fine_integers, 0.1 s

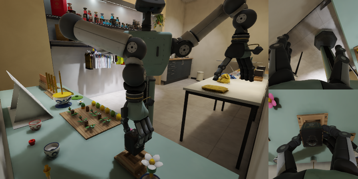R 560 -112 105, 1 3 -100, 76 65 2, 51, tips 0 -38 145, 23 31 146, 0 31 146, -23 31 146. L 433 332 305, 0 0 -100, 0 -100 0, 126, tips 0 76 145, 23 -74 147, 0 -74 147, -23 -74 147. Base. Camera 997 -157 412, -96 9 -27, 9 100 2
55989,-11175,10550,-13089,-28518,-442,5129,0,-3788,14466,2303,3132,14634,0,3111,14645,-2303,3092,14640,43317,33196,30480,31393,10,-32,12610,0,7574,14486,2303,-7409,14653,0,-7409,14653,-2303,-7409,14653,0,0,0

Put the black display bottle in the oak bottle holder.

56191,-11075,10274,-13135,-28626,-440,3632,0,-1532,13890,2303,1869,14360,0,1843,14371,-2303,1922,14369,43308,33207,30481,31401,10,-13,12610,0,7574,14486,2303,-7410,14652,0,-7410,14652,-2303,-7410,14652,-1,0,1
